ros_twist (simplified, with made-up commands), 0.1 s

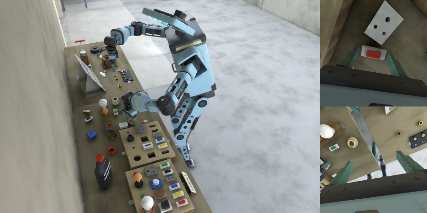R 559 -78 267, 1 0 -100, 0 -100 0, 110. L 455 303 30, 0 -1 -100, 56 -83 1, 72. Base. Camera 368 1680 1258, -7 -77 -63, -99 11 -2

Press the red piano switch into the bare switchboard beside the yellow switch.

right_twist: {linear: {x: 0.000, y: 0.000, z: 0.000}, angular: {x: 0.00, y: 0.00, z: 0.00}}
right_gripper: {position: 0.110}
left_twist: {linear: {x: 0.000, y: 0.000, z: 0.000}, angular: {x: 0.00, y: 0.00, z: 0.00}}
left_gripper: {position: 0.032}
cmd_vel: {linear: {x: 0.000, y: 0.000}, angular: {z: 0.00}}
